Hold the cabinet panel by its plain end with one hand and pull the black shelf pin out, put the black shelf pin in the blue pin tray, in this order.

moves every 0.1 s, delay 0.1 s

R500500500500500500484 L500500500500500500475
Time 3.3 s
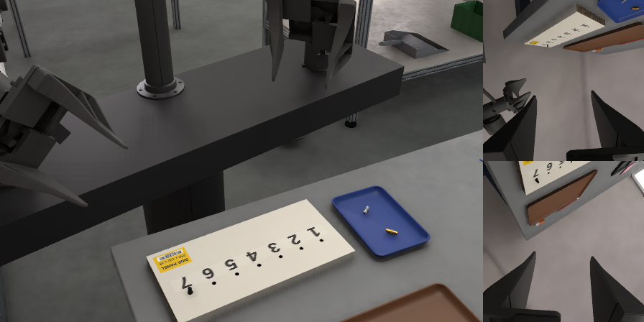C536 R462588365579530446559437551075 L520588420473531409596502472075

R505500497498499504500 L500499492502502499500
R512499492496498509469 L499498479505505497460
R523502485494495518500 L498502463511509495475
R533504477490493527484 L497504448517514492469
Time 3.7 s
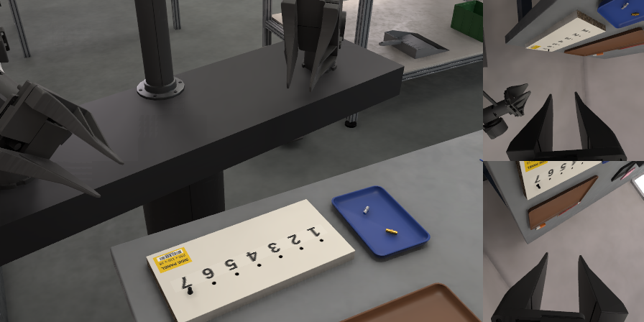C536 R464590366579535450560438551042 L520591418472537411596502471026

R536510471487490534500 L496510439521518490500
R534521470486489538500 L496520437524521488500
R528531472486487540500 L495531442525523487500
R522538475488484541500 L493542449527524485500
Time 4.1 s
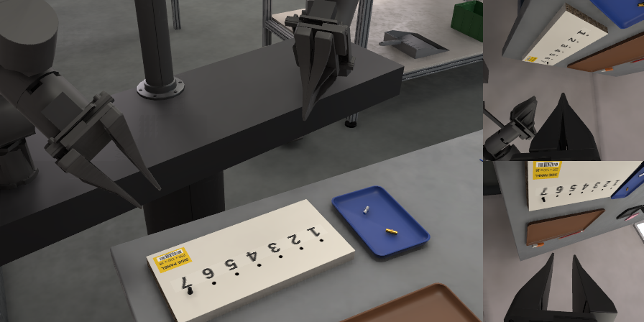C536 R476595362571557459567460562026 L520592397466556424592501460000

R517539479489482539500 L493550460527523484500
R511538483492481535500 L496554471526521484500
R505534489494482530500 L499551486523518485500
R500529493496485524500 L499543497520515487500
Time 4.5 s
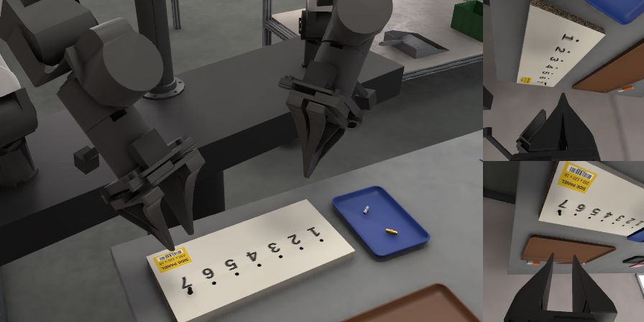C536 R484607356554576465565487575026 L518604380463575444583499444000

R497519497497488517500 L500532505
R497510498 L501519507510507493500
R498503498
hold
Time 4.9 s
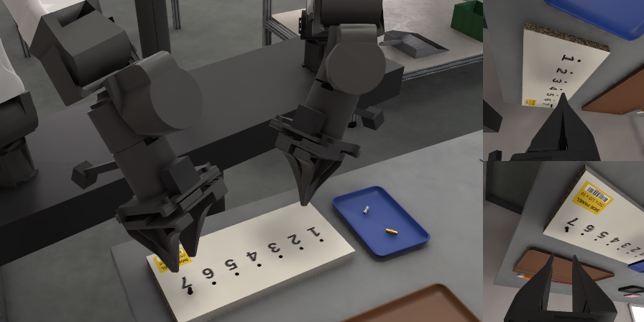C536 R483613356545584469559498581026 L518613380465584459577501436000

L500503500
R501503499 L498508499
R500510501499499502500 L494517499500502499500
R500516503 L491526498500503499500
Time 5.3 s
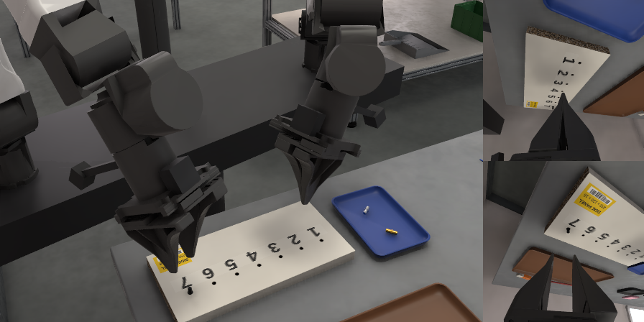C536 R483613356545584469558499582026 L518613380465585460576501435000

R501520503500499501500 L489535498499505498500
R501524504500499501500 L490540500500506498500
R501525503500499501500 L492540501500506498500
R503523502499498500500 L495533501499505499500
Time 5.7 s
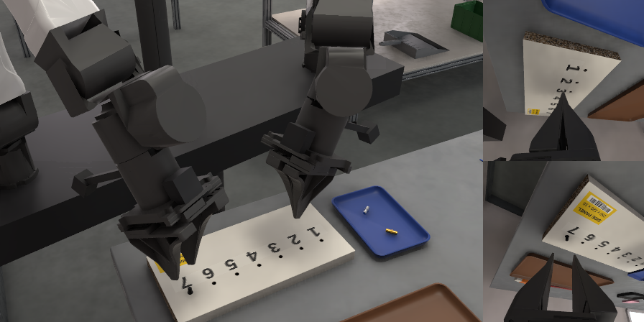C536 R483618356544585470557500582026 L515620380464585461574500433000

R504521502 L496525499498505499500
R504519501 L498522503500504499500
R504518501499497499500 L500524510504502498500
R503515501 L504531521509501497500
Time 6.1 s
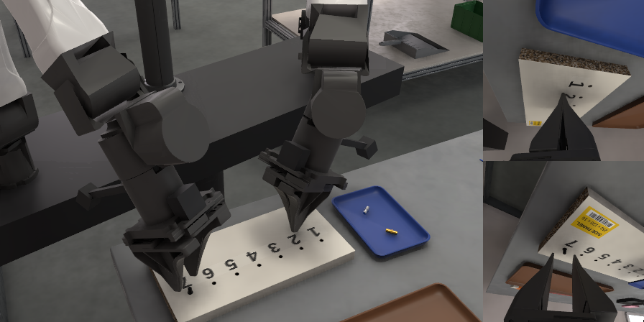C536 R483623357544585471556500583026 L515625380464585461572499431000

R502513500 L508540534516500495500
L512548546521499494500
L515555558526499492500
L515558562528499492500
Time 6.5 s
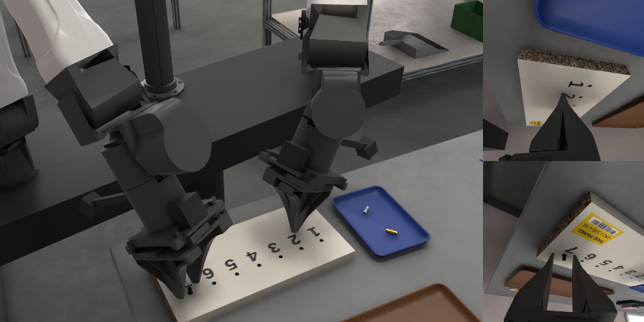C536 R484626357545584470556500583026 L515626381464585462572499431000

L515558563528499492500
R499506503
hold
R498506503501498501474
hold
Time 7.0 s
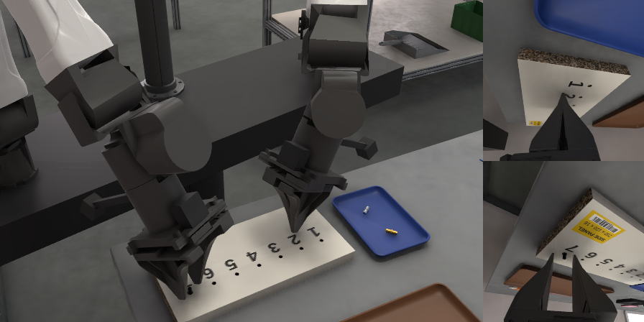C536 R484626356545584470556500583026 L515626381464585462572500431000

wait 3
R501499500499499500500
R507488495497500497500
R512480490495500494500
R518474486494501491500
R523468483492500489500
R529462480490500486500
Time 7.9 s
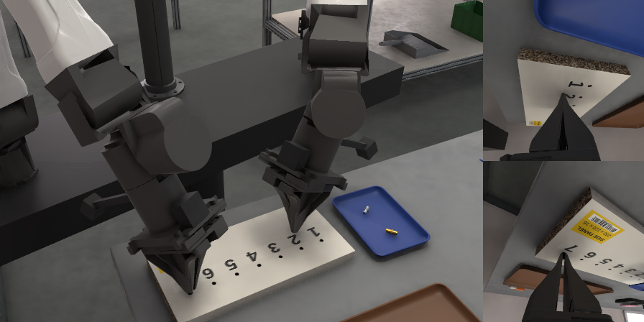C536 R484625356546584470556500583003 L515626381464585462572500431000

R534456477489500484500
R538451475487500482500
R539451474487500481500
R535458477
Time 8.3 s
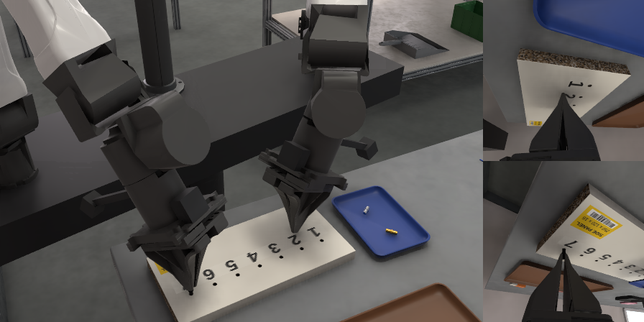C536 R486622355548582468556500583003 L515626381464585462572499431000

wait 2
L514555560527499492500
L512547550523499493500
L509537538517499495500
L507526526512499497500
L505513516507499498500
L506498514505495499500
R507490498 L509483515503490499500
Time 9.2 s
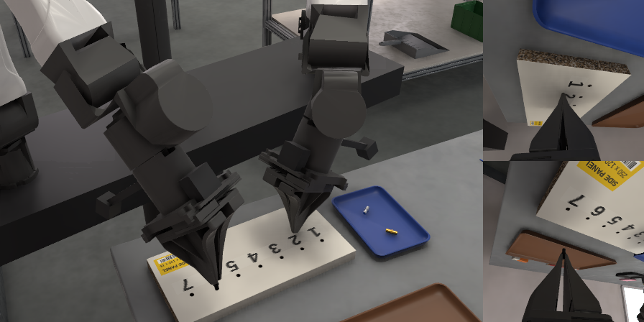C536 R493614350557573461556500583003 L516626380464585461572499431000

R510488503499499498500 L519469523503482499500
R515485511501498500500 L532455531502474500515
R528482521502496502500 L546446536500466500500
R540479531502494504500 L559447541499460500530
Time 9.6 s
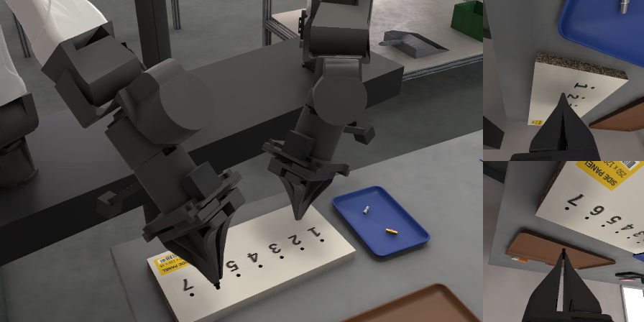C536 R494614351557573462555500583003 L518621385468586460579501438000

R552481539503493505500 L568457548501457500500
R557489546504493507500 L570467555503456500540
R557498551504493508500 L569474559504456500540
R556504553504493509500 L567477560504456500540
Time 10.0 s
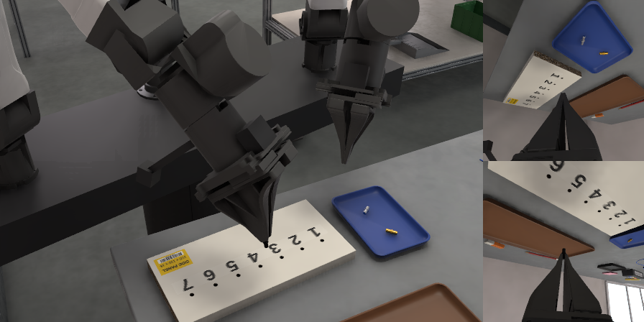C536 R510605361561573468546500589003 L536605395485584447596499471011

R556510552503493509500 L566479561504456501526
R558515551503493508500 L566480561503456501524
R558522548502493508500 L568478560502457501500
R556530547502493508500 L567476559500458501500
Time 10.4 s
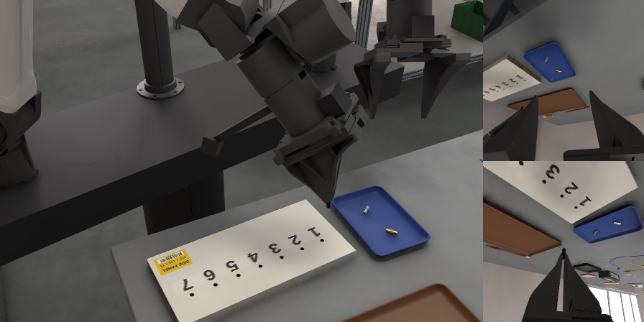C536 R530605376561576477536499593003 L557596410507583445599499512075

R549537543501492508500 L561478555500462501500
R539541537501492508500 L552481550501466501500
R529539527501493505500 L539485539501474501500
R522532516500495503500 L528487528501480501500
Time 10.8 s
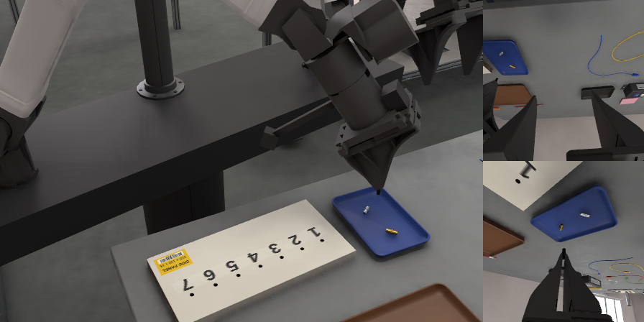C536 R548612390560578484527499596003 L578590425528583451587500550075

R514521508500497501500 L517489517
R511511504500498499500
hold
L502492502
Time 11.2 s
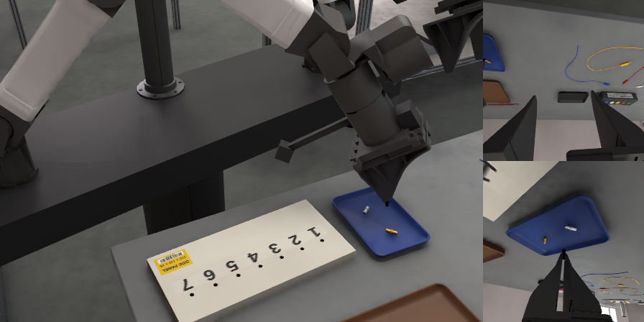C536 R552620393557581486524500597003 L585589432534584458578500563075

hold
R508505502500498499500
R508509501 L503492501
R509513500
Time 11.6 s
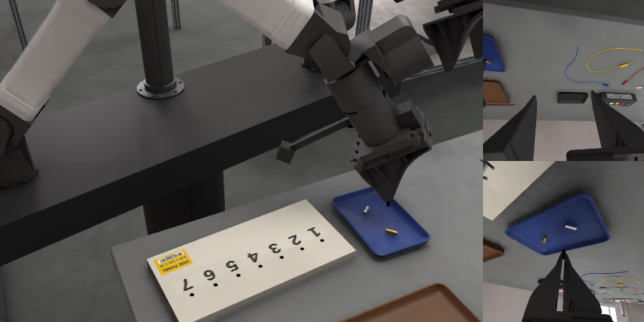C536 R552620393558580486524500597003 L585589432534584458578500563075

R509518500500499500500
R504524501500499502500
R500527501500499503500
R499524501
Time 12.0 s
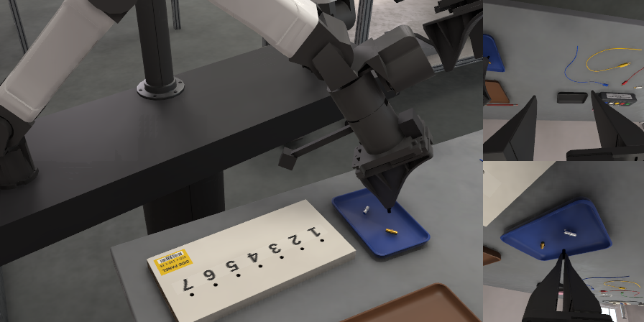C536 R553624393557581486524500597003 L585589432534584458577500563075

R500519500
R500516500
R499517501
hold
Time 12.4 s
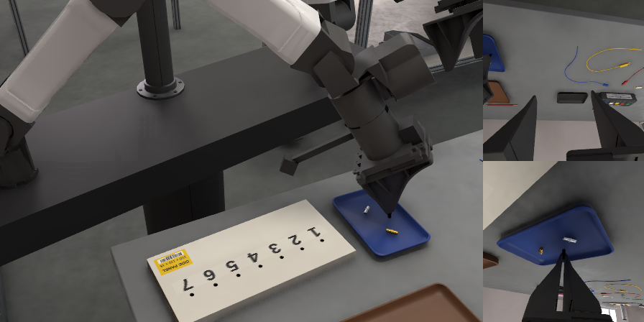C536 R554626393557581486524500597003 L585589432534584458577500563075

hold
hold
hold
hold
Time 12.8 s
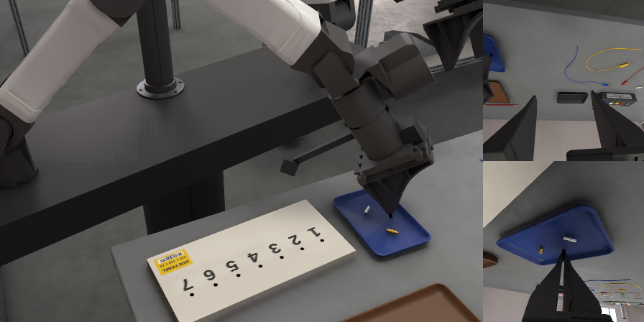C536 R554626393558580486524500597003 L585589432534584458577500563075

R496516501500499503517
hold
hold
hold
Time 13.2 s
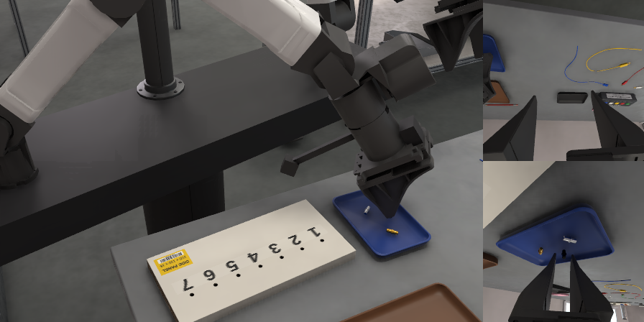C536 R554626393558581486524500597020 L585589432534584458577500563075

R497505501500499501500
R499483502500499499500
R496463504
R485450506500500500500
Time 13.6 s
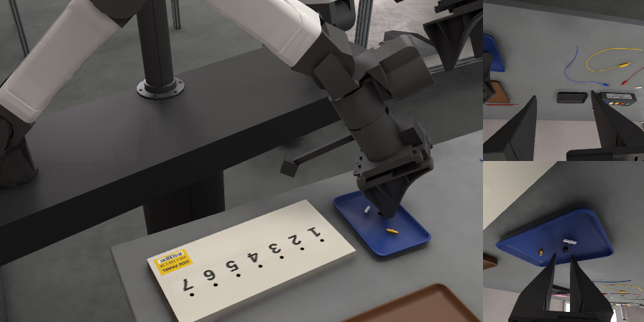C536 R554626393557581486524500597020 L585589432534584458577500563075

R475437508500501500518
R469428510
R461433512500501499527
R456449511
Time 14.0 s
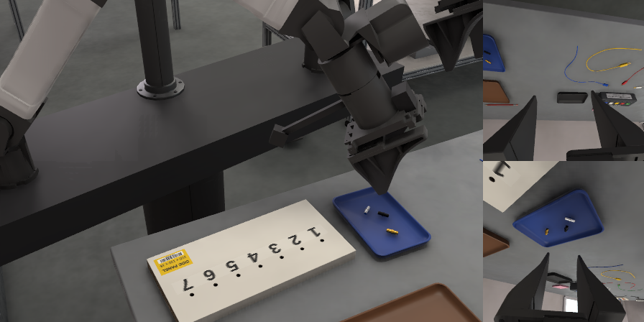C536 R549611395559580486524500597050 L585589432534584458577500563075

R456467509500501504519
R461481507
R469490505
hold
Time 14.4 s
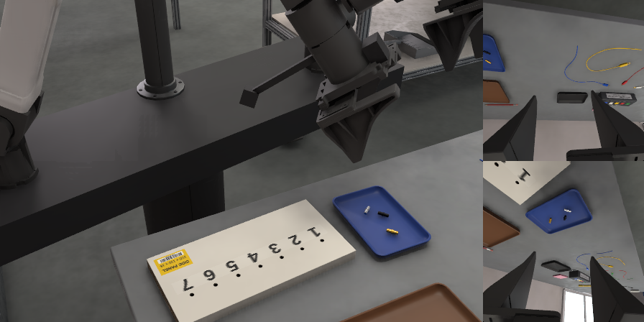C536 R539599397559580486523499597075 L585589432534584458577500563075

hold
hold
R493495502
hold
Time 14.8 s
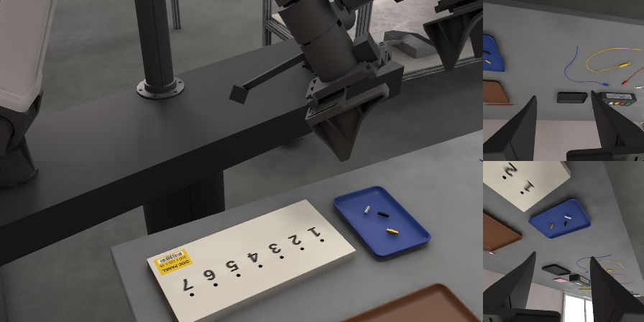C536 R536599397557581486523500597075 L585589432534584458577500563075

hold
hold
hold
hold
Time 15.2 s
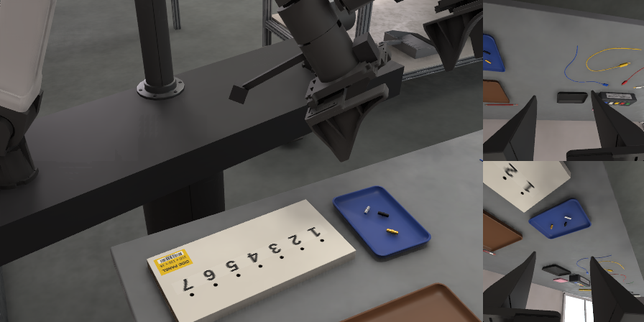C536 R536599397557581486524500597075 L585589432534584458577500563075

hold
hold
hold
hold
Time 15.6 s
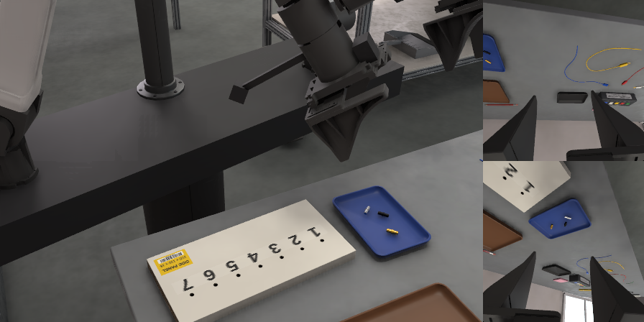C536 R536599397556581486524500597075 L585589432534584458577500563075

done
